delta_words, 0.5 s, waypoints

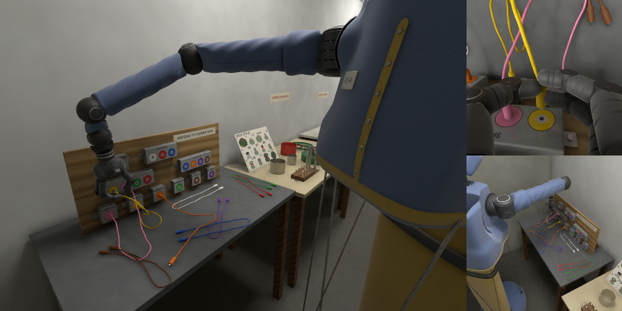R -469 451 835, 3 99 14, -71 12 -70, 0, tips 0 -15 160, 15 1 160, -15 11 161. Base. Camera 610, 0 31 95, 100 0 0

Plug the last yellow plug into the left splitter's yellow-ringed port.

R left 2 away 1 tipleft 1t500514491i500492494m500486493 B500500500
